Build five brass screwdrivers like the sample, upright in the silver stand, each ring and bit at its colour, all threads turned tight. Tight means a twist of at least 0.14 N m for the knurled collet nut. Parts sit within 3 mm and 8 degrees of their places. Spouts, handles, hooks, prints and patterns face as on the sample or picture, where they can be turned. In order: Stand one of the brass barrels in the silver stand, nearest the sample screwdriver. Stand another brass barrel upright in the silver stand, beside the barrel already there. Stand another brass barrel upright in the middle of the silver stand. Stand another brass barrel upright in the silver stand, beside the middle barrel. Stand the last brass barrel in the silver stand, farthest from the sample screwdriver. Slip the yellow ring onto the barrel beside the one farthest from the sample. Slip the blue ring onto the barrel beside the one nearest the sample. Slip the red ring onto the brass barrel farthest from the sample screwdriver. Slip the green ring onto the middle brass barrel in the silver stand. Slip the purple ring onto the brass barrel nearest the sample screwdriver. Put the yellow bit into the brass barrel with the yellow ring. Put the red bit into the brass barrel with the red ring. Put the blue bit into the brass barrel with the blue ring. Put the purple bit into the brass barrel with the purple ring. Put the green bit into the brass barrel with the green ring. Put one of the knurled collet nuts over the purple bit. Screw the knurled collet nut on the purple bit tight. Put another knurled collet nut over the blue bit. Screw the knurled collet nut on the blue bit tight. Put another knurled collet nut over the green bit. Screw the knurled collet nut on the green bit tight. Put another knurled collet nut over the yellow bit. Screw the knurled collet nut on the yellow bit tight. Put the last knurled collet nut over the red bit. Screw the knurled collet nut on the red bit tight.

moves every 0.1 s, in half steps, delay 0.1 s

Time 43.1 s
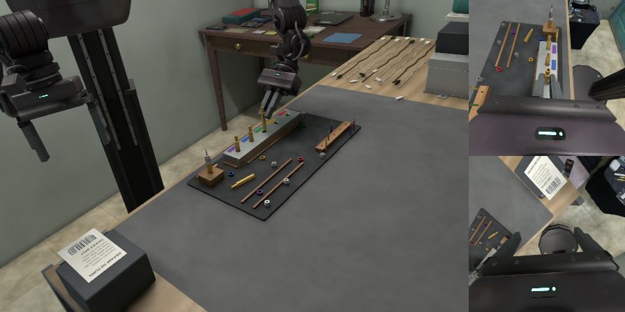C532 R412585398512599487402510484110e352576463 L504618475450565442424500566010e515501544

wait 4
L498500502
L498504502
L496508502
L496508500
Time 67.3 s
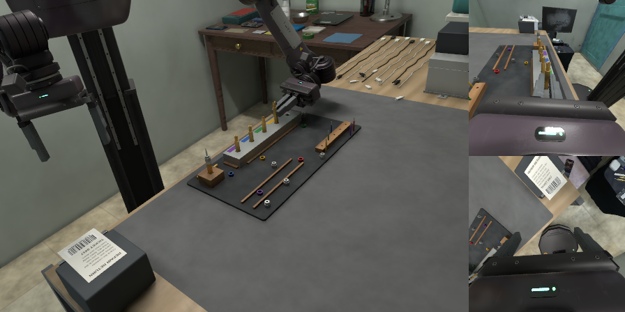C532 R412585398512599487402510484110e352576463 L512621485426527438436502577009e506543538

L492502505
hold
L494502508
hold
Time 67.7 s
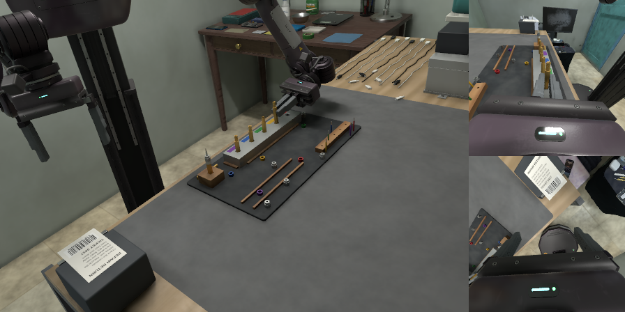C532 R412585398512599487402510484110e352576463 L512621485426527438436502577009e506543538

L495502510
L497502508
L499502508
L502502506
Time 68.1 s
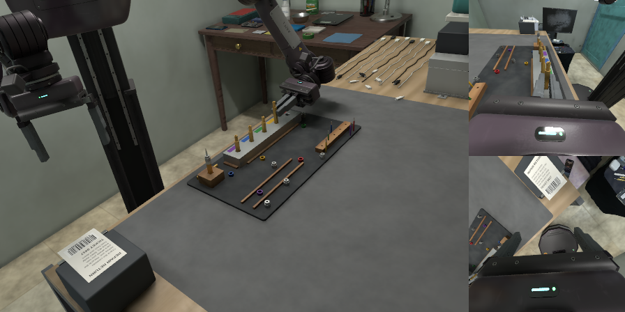C532 R412585398512599487402510484110e352576463 L512621486426526438436502577009e505543538

L504504504
L506502504
L506502502
L508504501
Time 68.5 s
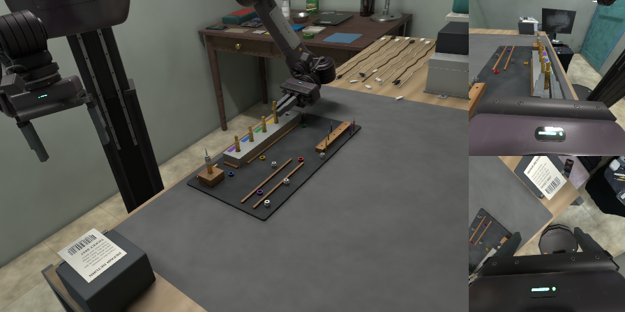C532 R412585398512599487402510484110e352576463 L512621486426526438436501577009e505544538

L508502499
L508502499
L506502496
L506502494
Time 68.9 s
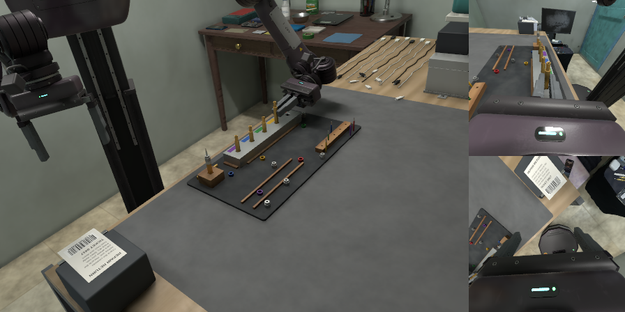C532 R412585399512599487402510484110e352576463 L513621486425526439437501578009e505544537

L504502494
L502502494
L500502494
L498502496498502496500
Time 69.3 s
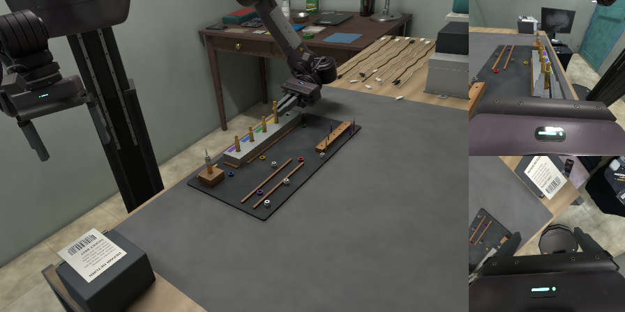C532 R412585399512599487402510484110e353576463 L513621485425526439437500578009e505544537

L496502500498504496500
L496500502500502498500
L494500504500502498500
L494502504
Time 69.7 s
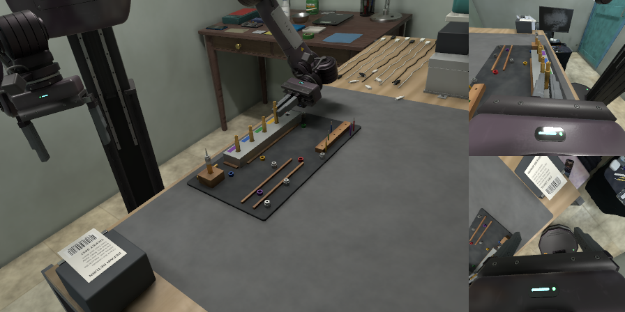C532 R412585398512599487402510484110e353576463 L513621486424527441439501579009e506544537

L494502502500502500500
L492500501
L490502503
hold
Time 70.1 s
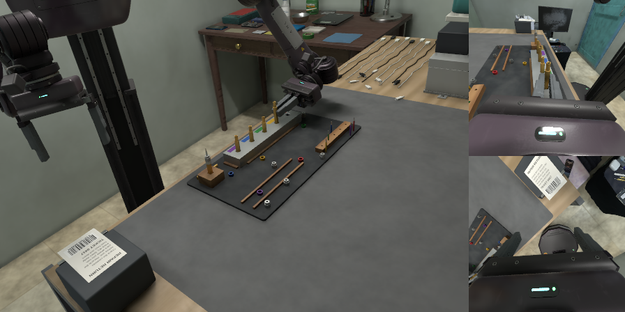C532 R412585398512599487402510484110e352576463 L512621486424527441440502580009e506544537

L488502505
L486502507
L486502507
L485502509
